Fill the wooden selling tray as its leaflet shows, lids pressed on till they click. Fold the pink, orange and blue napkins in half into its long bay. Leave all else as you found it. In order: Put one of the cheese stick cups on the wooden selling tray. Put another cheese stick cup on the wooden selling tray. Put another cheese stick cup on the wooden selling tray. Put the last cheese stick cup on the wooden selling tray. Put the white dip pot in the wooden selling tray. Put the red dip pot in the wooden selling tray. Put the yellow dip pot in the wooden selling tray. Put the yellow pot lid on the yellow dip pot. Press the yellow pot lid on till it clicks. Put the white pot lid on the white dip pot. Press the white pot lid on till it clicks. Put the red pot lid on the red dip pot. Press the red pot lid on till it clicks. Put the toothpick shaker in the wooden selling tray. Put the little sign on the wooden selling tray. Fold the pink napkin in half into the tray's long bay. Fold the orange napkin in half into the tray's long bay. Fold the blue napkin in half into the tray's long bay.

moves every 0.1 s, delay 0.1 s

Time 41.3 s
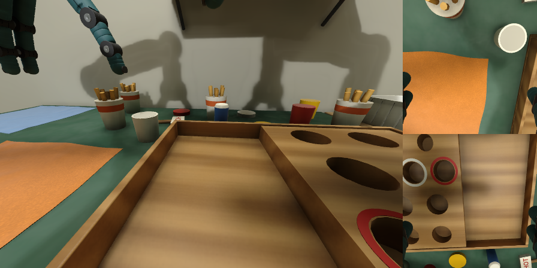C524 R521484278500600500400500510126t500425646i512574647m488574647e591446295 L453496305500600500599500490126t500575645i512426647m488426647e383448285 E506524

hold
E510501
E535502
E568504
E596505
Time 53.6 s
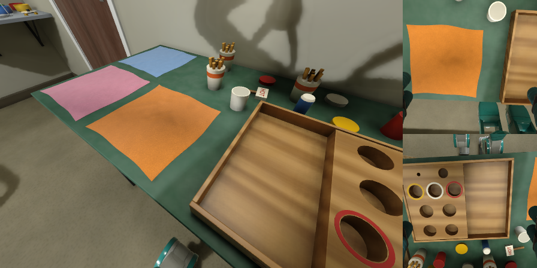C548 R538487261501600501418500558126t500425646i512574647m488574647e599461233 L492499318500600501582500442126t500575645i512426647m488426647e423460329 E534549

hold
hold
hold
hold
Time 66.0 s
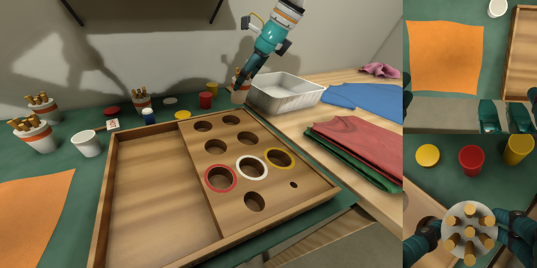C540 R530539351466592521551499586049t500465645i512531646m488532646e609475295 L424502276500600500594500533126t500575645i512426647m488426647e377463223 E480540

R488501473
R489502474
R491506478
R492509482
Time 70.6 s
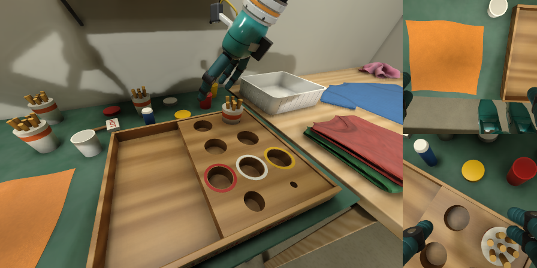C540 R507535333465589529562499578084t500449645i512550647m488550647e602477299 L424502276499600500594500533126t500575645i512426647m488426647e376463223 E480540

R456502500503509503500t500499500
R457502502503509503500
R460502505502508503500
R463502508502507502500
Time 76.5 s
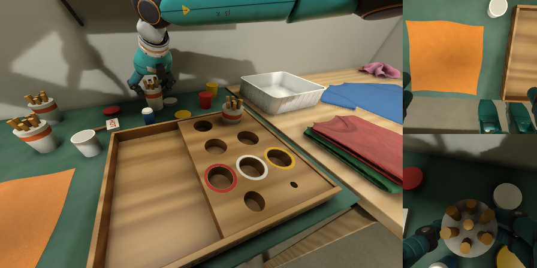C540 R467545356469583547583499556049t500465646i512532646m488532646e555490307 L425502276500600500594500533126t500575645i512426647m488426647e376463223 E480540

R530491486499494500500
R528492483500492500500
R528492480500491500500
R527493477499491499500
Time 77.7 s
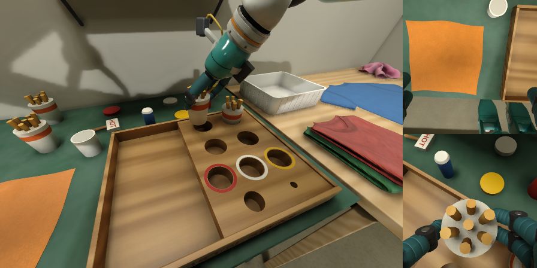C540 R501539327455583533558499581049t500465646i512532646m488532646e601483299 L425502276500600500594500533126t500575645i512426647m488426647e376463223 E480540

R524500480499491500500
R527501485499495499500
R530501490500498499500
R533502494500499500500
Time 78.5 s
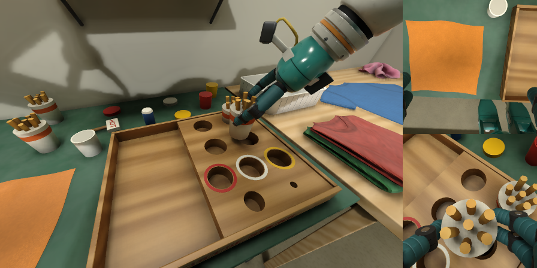C540 R525541316451583527547499588049t500465646i512532646m488532646e623471283 L425502276500600500594500533126t500575645i512426647m488426647e376463223 E480540

R511505503
hold
hold
hold
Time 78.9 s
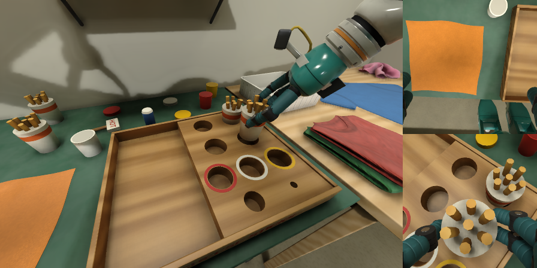C540 R531543317451583527547499588049t500465646i512532646m488532646e626468280 L424502276499600500594500533126t500575645i512426647m488426647e376463223 E480540

R500502500
R500504500
R500507500
R500510500
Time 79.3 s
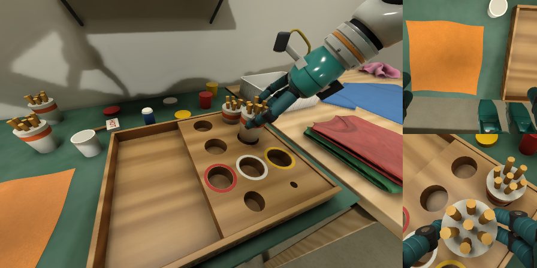C540 R531544317451583526547499588049t500465646i512532646m488532646e626469280 L425502276499600500594500533126t500575645i512426647m488426647e376463223 E480540

R500512500
R500512499
R500511499
R500511500
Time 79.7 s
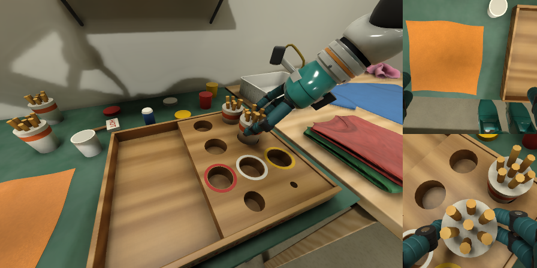C540 R531549317451583526547499588049t500465646i512532646m488532646e625472281 L425502276499600500594500533126t500575645i512426647m488426647e376463223 E480540

R500508501
R500505500
R500502500
hold
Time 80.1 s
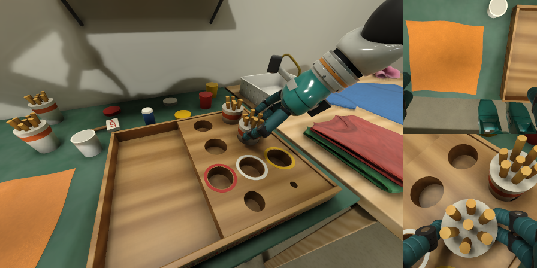C540 R531552317451583527547499588049t500465646i512532646m488532646e625474281 L424502276499600500594500533126t500575645i512426647m488426647e376463223 E480540

hold
Rt500504500i500497500m500497500
Rt500499500i500500501m500500501
Rt500498500i500502500m500502500
Rt500497500i500503500m500503500
Rt500496500i500504500m500504500
Rt500493500i500508500m500508500
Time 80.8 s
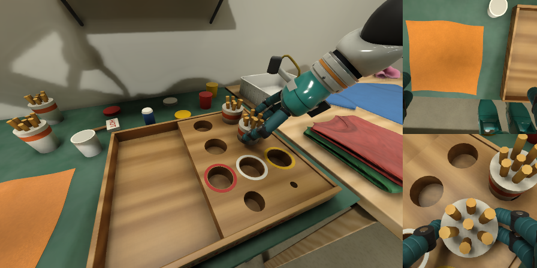C540 R531552317451583526547499588055t500462646i512535647m488535647e625475281 L425502276499600500594500533126t500575645i512426647m488426647e376463223 E480540

R500500500t500492500i500509500m500509500
hold
Rt500497500
Rm500502500
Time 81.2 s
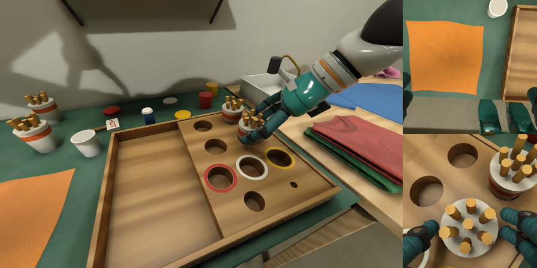C540 R531552317451583527547499588071t500455646i512543647m488543647e625475281 L425502276499600500594500533126t500575645i512426647m488426647e376463223 E480540

Ri500501500
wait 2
R501496499i500501500m500501500e501493500 L497502502501501500500t500497501i500502501m500502501
R503491497t500499500i500502500m500502500 L492504505502502500500t500492503i500506502m500506502e498496494
R507483495 L485507510504504501500t500496501i500502501m500502501
R511477493t500497500i500503500m500503500 L479511515506505501500t500489504i500509503m500509503
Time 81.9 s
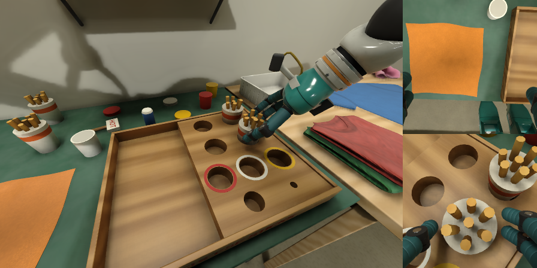C540 R532550316451583527547499588072t500455646i512544647m488544647e625472281 L423503277499600502595500532126t500573646i512428647m488428647e376462222 E480540

R516473494 L475515518508507502500t500501498i500500499m500500499
R520473496t500497500i500503500m500503500 L473518520509508502500t500496498i500505499m500505499
R527475500 L475520522509508502500t500498499i500498499m500498499
R531479503500501500500 L477521522509508502500t500489502i500508502m500508502
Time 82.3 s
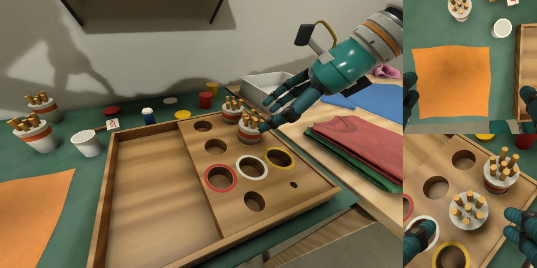C540 R538540314452583527547499588077t500452646i512546647m488547647e630460274 L413509285498599512598500522118t500567647i512433648m488433648e374465217 E480540

R530484508500503500500 L481522522509509502500t500499499i500503499m500503499
R526487513499505500500 L484523523509508502500t500496498i500508498m500508498
R521490520499506499500 L488525524509508501500t500496498i500506498m500506498
R517491526500507499500 L491527524508508501500t500493499i500508499m500508499
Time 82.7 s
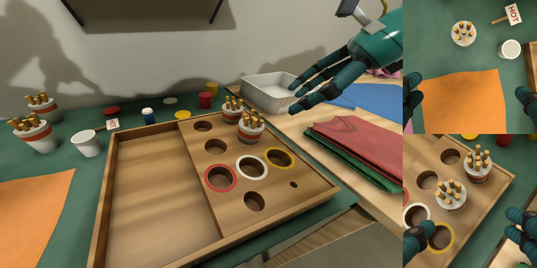C540 R552531318453584528551499586079t500451646i512548647m488548647e633447264 L403520296498596526600500508104t500561646i512440647m488440647e373472214 E480540

R514492533499508499500 L492528524507508500500t500496501i500504501m500504501
R511493538499508499500 L493529523507507500500t500486501i500512501m500512501
R506495540500507499500 L493528520506507500500t500500499i500504500m500504500
R503497537500506499500 L495525517505506500500t500501499i500502499m500502499
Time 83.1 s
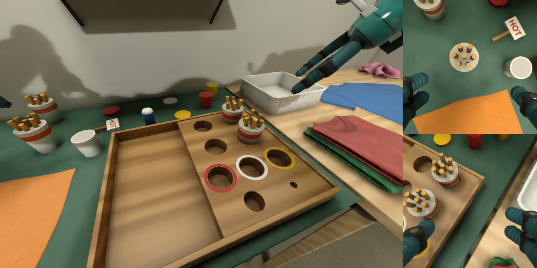C540 R558528332458585532560500580079t500451646i512548647m488548647e632450268 L400532306501593536600500496085t500551647i512449648m488449648e375479216 E480540

R502499528500505499500 L496517512504504500500t500503499i500499499m500499499
R501500518500503499500 L498511506503502500500t500498500i500503500m500503500
R500500508 L499505502t500489500i500509500m500509500
Lt500499500i500499500m500499500
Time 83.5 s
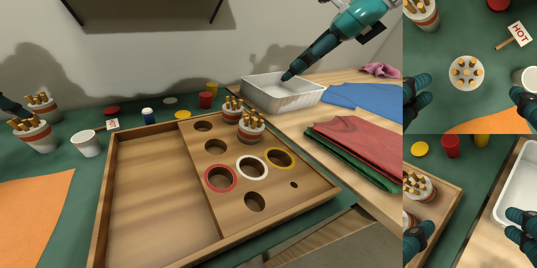C540 R558528343461585534565499576079t500451646i512548647m488548647e630454272 L399539311503592540600500490085t500552646i512451647m488450647e375483216 E480540

R500500500
hold
Li500498500m500498500
L500503501
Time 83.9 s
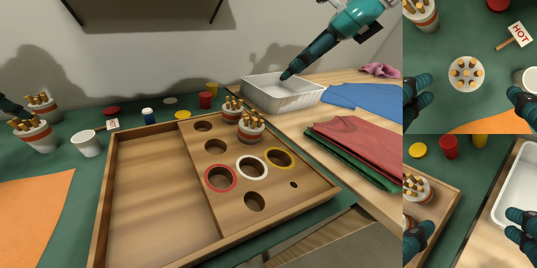C540 R558528343461585535565499576079t500451646i512548647m488548647e630454272 L399539311503591540600500490085t500552646i512449647m488449647e375483216 E480540

L500506503t500499500
L500512505i500501500m500501500
L499516507500500501500i500499500m500499500
L499520508t500495500i500503500m500503500
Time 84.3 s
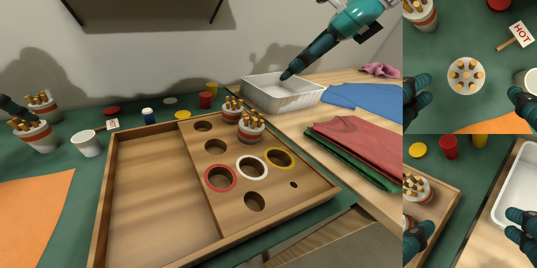C540 R558528343461585535565499576079t500451646i512548647m488548647e630454272 L399543312503592540600501490085t500551646i512449647m488449647e377485218 E480540

L499520508t500498500i500502500m500502500
L499520507t500494500i500505500m500505500
L500518507500500501500t500501500i500501500m500501500
L500513506t500495500i500505500m500505500
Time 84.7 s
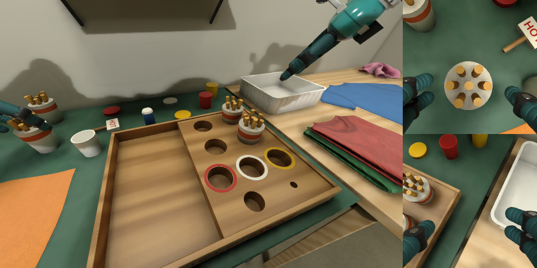C540 R558528343461585535565499576079t500451646i512548647m488548647e630454272 L398550315503592540600501490080t500548646i512451647m488451647e379489220 E480540

L499508504t500503500i500499500m500499500
hold
L500502500
hold
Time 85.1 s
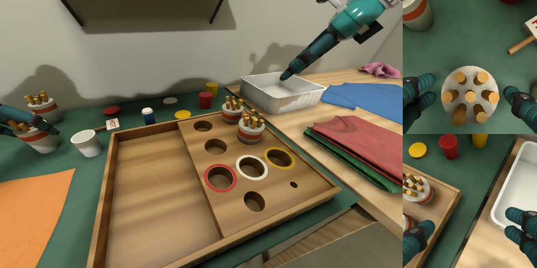C540 R558528343461585535565499576079t500451646i512548647m488548647e630454272 L398555317502592540599502490078t500548646i512453647m488453647e380491222 E480540

hold
Lt500496500i500504500m500504500
Lt500495500
Li500504500m500504500
Lt500497500i500504500m500504500
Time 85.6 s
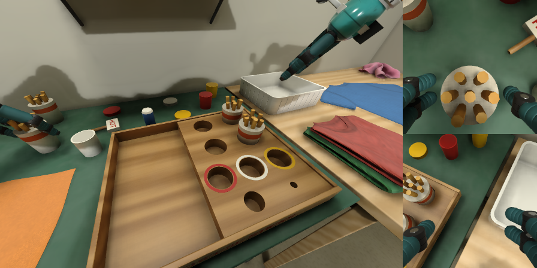C540 R558528343461585535565499576079t500451646i512548647m488548647e630454272 L398555317502592540600502490074t500546646i512455647m488455647e380491222 E480540

Li500505500m500505500
Lt500498500
Lt500496500i500505500m500505500
Lt500496500i500505500m500505500
Lt500496500i500505500m500505500
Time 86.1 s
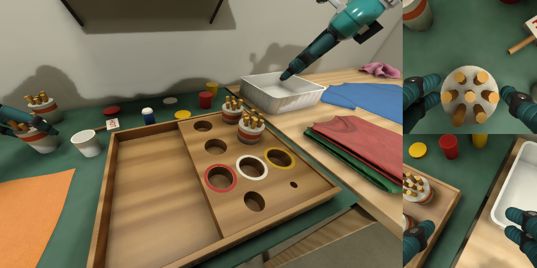C540 R558528343461585535565499576079t500451646i512548647m488548647e630454272 L398555317502592540600502490065t500542646i512461647m488461647e380491222 E480540

Lt500495500i500505500m500505500
Lt500495500i500505500m500505500
Lt500495500i500505500m500505500
Lt500495500i500505500m500505500
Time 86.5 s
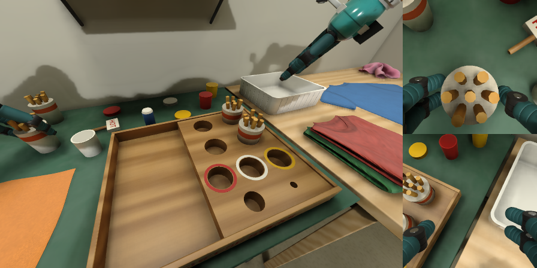C540 R558528343461585535565499576079t500451646i512548647m488548647e630454272 L398555317502592540600502490054t500537646i512466647m488466647e380491222 E480540

Lt500495500i500506500m500506500
Lt500498499i500502499m500502499
Lt500495499i500504499m500504499
Lt500492498i500505498m500505498
Lm500505499
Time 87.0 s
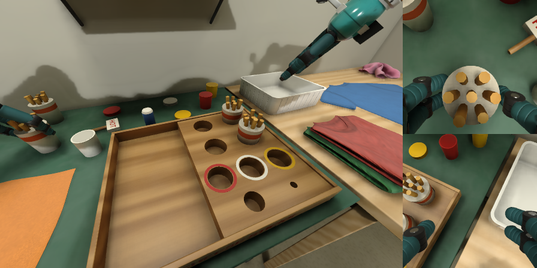C540 R558528343461585535565499576079t500451646i512548647m488548647e630454272 L398555317502592540600502490050t500536646i512469647m488468647e380491222 E480540

Li500505499m500505499
hold
hold
L500495500
L501489500
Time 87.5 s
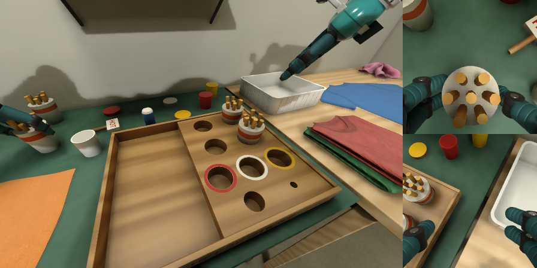C540 R558528343461585535565499576079t500451646i512548647m488548647e630454272 L398555317502592540600502490049t500535645i512469646m488469646e380491222 E480540

L502481499
L505475498
L513471497
L523472496
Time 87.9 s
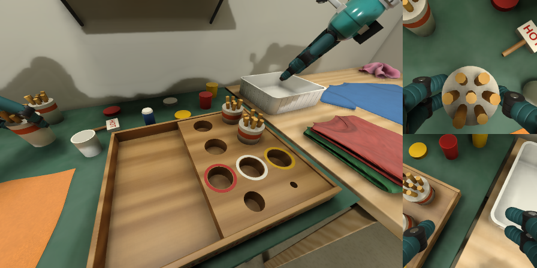C540 R558528343461585535565499576079t500451646i512548647m488548647e630454272 L400546316502592540600502490049t500535645i512469646m488469646e379486222 E480540

L531479496
L536487496500501500500
L538494496500503500500
L538497496499505500500
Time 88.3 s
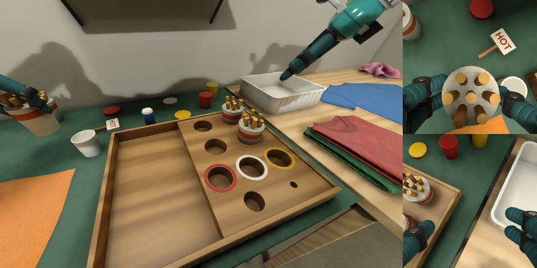C540 R558528343461585535565499576079t500451646i512548647m488548647e630454272 L411538315502591541599502490049t500535645i512469646m488469646e379484224 E480540

L538498497500505500500
L539499498500505500500
L540500497500505500500
L540499498500505500500
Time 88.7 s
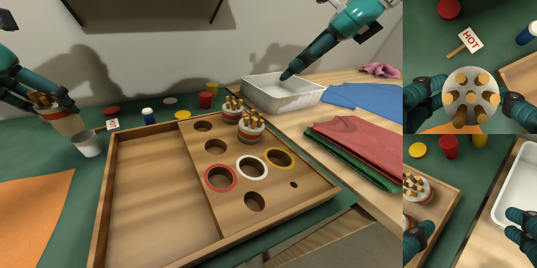C540 R558528343461585535565499576079t500451646i512548647m488548647e630454272 L430537313505592540598502482049t500535645i512469646m488469646e384487231 E480540

L541499498500505499500
L541500498499505500500
L541500498500505500500
L540499498500505500500
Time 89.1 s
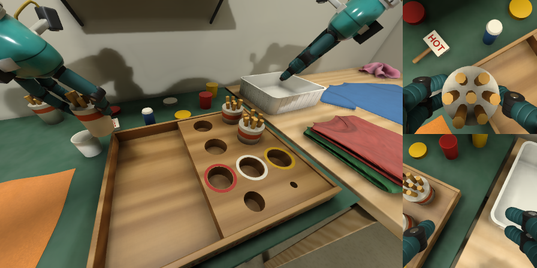C540 R558528343461585535565499576079t500451646i512548647m488548647e630454272 L446537313508592539597502476049t500535645i512469646m488469646e389488238 E480540

L539500497500506500500
L540500497500506500500
L540501497500506499500
L540501497500507499500
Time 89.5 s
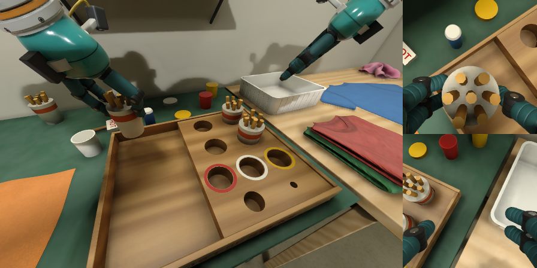C540 R558528343461585535565499576079t500451646i512548647m488548647e630454272 L463537311511592539595502468049t500535645i512469646m488469646e397490246 E480540

L539502497500508500500
L539504497500508500500
L539504498500507500500
L539505498500507500500
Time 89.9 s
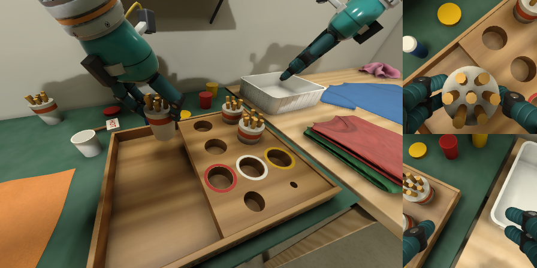C540 R558528343461585535565499576079t500451646i512548647m488548647e630454272 L483538310516591537590502456049t500535645i512469646m488469646e410492255 E480540

L538505498500507500500
L537506499500507500500
L533508500500505500500
L528509501
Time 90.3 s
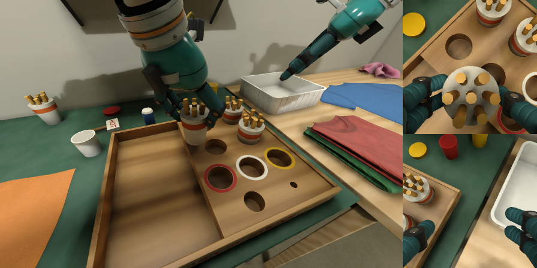C540 R558528343461585535565499576079t500451646i512548647m488548647e630454272 L499541309520592535585502448049t500535645i512469646m488469646e421493260 E480540

L519508501501501499500
L512505501
L505503500
L501501500500500500500
